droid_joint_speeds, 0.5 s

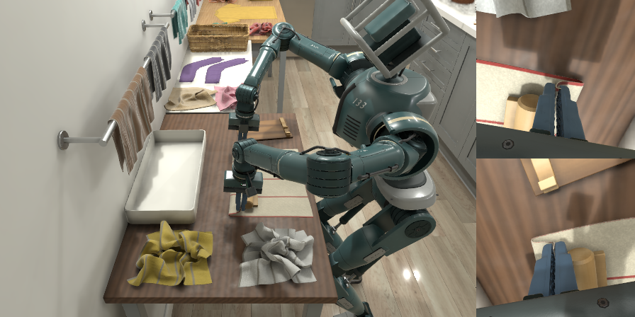R joints 112 34 -123 106 -82 64 -24, 459 -147 38, 9 0 -100, -100 0 -9, 2. L joints 112 40 -123 106 -83 66 -30, 465 188 39, 8 1 -100, 100 0 8, 5. Torso joints 296. Base. Camera 457 972 819, 1 -80 -61, -100 0 -2

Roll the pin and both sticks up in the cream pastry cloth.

[0.22, 0.11, -0.06, 0.48, -0.56, -0.10, 0.56, 1.00, 0.22, 0.15, -0.09, 0.48, -0.53, -0.14, 0.50, 0.94, 0.003, 0.000, 0.000, 0.000]
